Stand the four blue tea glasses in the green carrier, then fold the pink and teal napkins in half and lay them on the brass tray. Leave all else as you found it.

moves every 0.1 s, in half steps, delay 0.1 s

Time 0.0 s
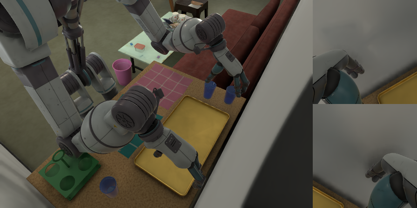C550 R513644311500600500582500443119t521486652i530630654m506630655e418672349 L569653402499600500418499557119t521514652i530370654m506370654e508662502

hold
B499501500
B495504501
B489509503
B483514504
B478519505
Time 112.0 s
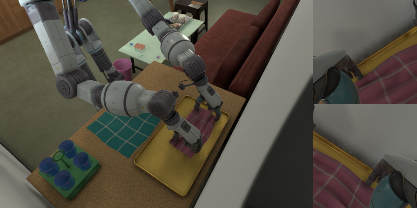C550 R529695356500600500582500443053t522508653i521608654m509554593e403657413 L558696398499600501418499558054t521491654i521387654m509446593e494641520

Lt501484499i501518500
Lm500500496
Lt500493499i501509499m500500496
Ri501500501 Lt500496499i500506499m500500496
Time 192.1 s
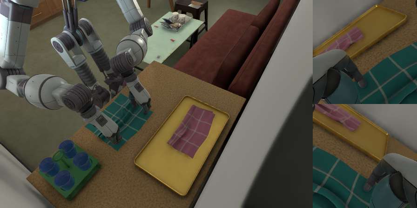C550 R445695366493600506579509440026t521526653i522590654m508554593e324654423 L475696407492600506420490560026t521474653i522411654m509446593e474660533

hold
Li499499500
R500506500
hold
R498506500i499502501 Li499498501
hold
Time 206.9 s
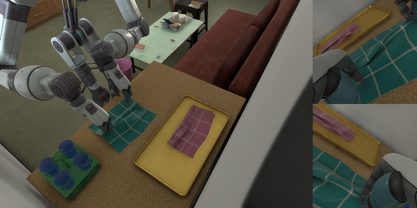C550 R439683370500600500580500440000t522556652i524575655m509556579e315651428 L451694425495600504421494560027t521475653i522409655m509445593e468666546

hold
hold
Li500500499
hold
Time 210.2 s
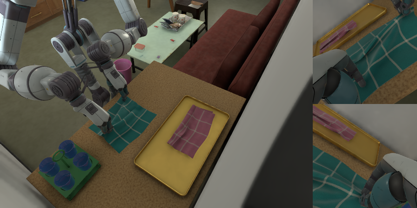C550 R439683370500600500580500440000t522556652i524575655m509556579e315651428 L446696429495600504421494560028t521475653i522409655m509445593e465668550

L489506508
L489506508i500505499
L487506508
L489506508
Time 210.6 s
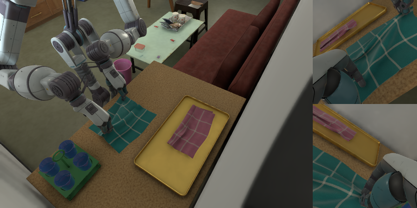C550 R439683370500600500580500440000t522556652i524575655m509556579e315651428 L445696431494600504420493560027t521475653i522410655m509445593e464669550

hold
Li500503500
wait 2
L500484500t500497500
L505464495t501494500i501506500
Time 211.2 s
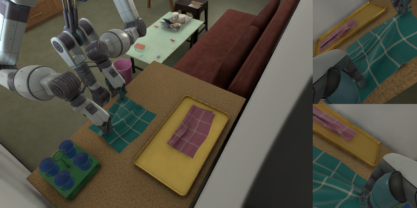C550 R439683370500600500580500440000t522556652i524575655m509556579e315651428 L444696431494600504420493560027t521475653i522410655m509445593e463669551

L525462478500500500500t501490500i501507500
L544478462500500498500t500490500i500504500e525484469
L557492452497500496500t500496500i501504500e531482468
L558500449497500496500t499496500i500504500e528484471
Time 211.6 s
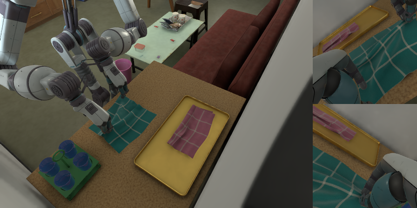C550 R439683370500600500580500440000t522556652i524575655m509556579e315651428 L448690427495600505420493560015t522467653i523417655m509445593e466667546

L557504452497500496500t500499500i500503500e522486474
L559502451495500495500t501493498i501506498m500500497e522484474
L555504456t500499500i500501500m499500500e519484479
L546510462495498497500t500496499i500503499m499500500e515488481
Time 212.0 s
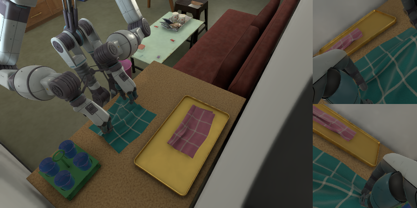C550 R439683369500600500580500440000t522556652i524575655m509556579e315651428 L461690416497600503420496560009t522463653i523421654m509445592e471663539

L530520475t500493499i501506499m500500497
L516532487498500498500t500501501i500499501m500500501
L505528495t500499500i500501500m500500501
L500520500t499506501i499495501
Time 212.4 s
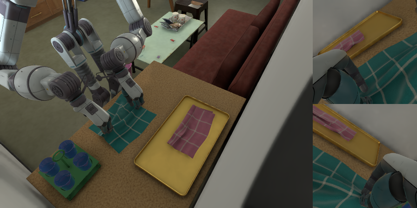C550 R439683369500600500580500440000t522556652i524575655m509556579e315651428 L468694410499600501419498559001t522457652i524426653m508445590e473662537

L498512500m500500501
hold
L500502500t500501500
Li499497501
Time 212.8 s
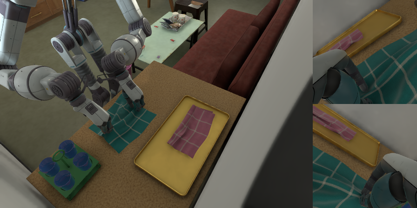C550 R439683370500600500580500440000t522556652i524575655m509556579e315651428 L468697410499600501420499559008t521463653i524423654m508446593e472662537

Lt500498500i499498501
L500504500t500495500i500502501
hold
L500504500500500500500t500496500i500503500
Lt500496500i500505500
L498506500500500500500t500496500i501505500
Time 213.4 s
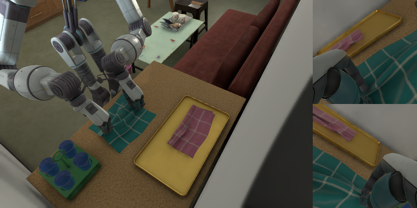C550 R439683370500600500580500440000t522556652i524575655m509556579e315651428 L469697410499600500420499559002t521458653i524425655m508446593e472662538

Lt500496500i501505500
Lt500496500i501507500
L498504502t500496500
Lt500496500i501509499
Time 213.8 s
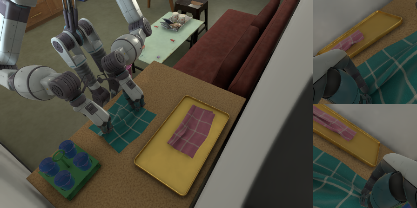C550 R439683370500600500580500440000t522556652i524575655m509556579e315651428 L469697410500600500419500559000t521454653i524427656m508446593e472662538

Lt500496500i502510498
Lt500496500i502510498
Lt500495500i501508498
Lt500495499i501508498
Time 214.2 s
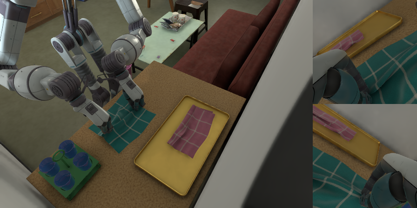C550 R439683370500600500580500440000t522556652i524575655m509556579e315651428 L469697410500600500419500559000t522452654i525432656m508446593e472663538

L498504500t501490496i502513496m500500497
Lt501484494i503519493m500501496
Lt502484494i503518494
Lm500500496
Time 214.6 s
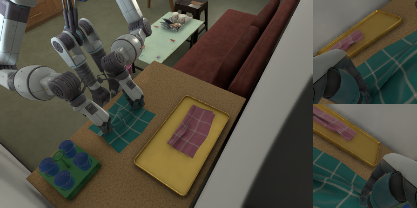C550 R439683370500600500580500440000t522556652i524575655m509556579e315651428 L468697410499600500420499559000t521450653i525436655m508446590e472663538

Lm500500496
Lm500500496
L500498500m500500496
L500492500m500500496
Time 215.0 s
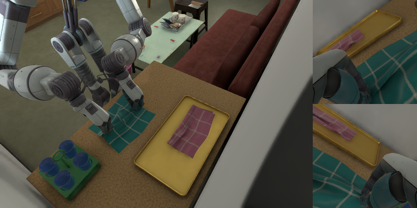C550 R439683370500600500580500440000t522556652i524575655m509556579e315651428 L468697410499600500420499559000t521450653i526436655m508446586e472663538

L500484500m500500496
L500480500500500498500m500500497
L500480500m500499497
L498482500
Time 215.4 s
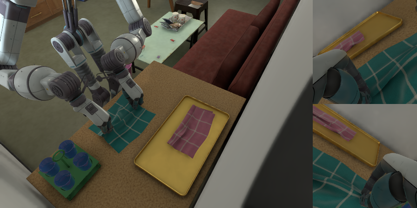C550 R439683370500600500580500440000t522556652i524575655m509556579e315651428 L469694410500600500420500559000t521450653i526436655m508446581e472662537

Lt501489497i501510497m500498499
L500496500m500499501
Lt501490497i500509497m500500502
Lt501496499i500504499
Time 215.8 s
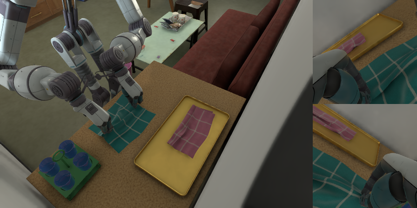C550 R439683370500600500580500440000t522556652i524575655m509556579e315651428 L468692410500600500420500559000t521450654i526435655m508444579e472662537

Lt501500499i500501500m500501505
Li501499500m500501507
Lm500501508
Lt501495499i501504499
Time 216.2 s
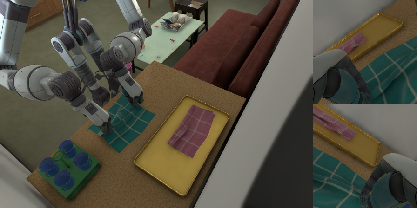C550 R439683370500600500580500440000t522556652i524575655m509556579e315651428 L468691410500600500420500559000t521451653i525434655m508446584e472662537

Lm500500501
L505494495503500506500t501500500i499500500m500499500
L511486492508500511500t500512500i498487501m500500502
L520484486510502512500t501520500i498484500m500500504
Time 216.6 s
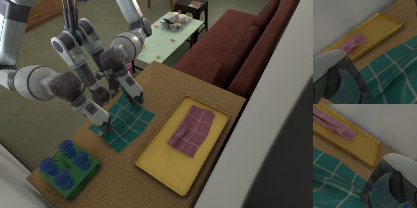C550 R439683370500600500580500440000t522556652i524575655m509556579e315651428 L469691410499600501419499559000t521451653i526434655m508446589e473662536

L527490481508502511500t500520500i497478501m500500504
L531496479i498484499e517482479
L533502478i499490499
L532508482
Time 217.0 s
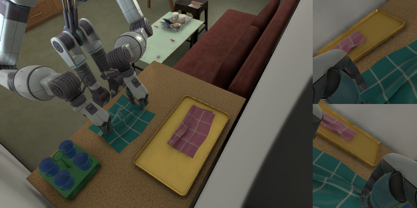C550 R439683369500600500580500440000t522556652i524575655m509556579e315651428 L473689407492599507420489560020t521471653i523415656m508446593e475659530

L526516485
L518520489i499499499
L511522494
L504520497
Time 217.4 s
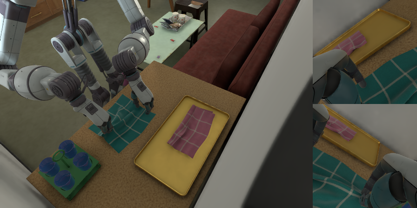C550 R439683370500600500580500440000t522556652i524575655m509556579e315651428 L479691403492599507420489560024t521473653i523411656m508446593e476657529

L500518500
L498514500
L500510500
L500506500
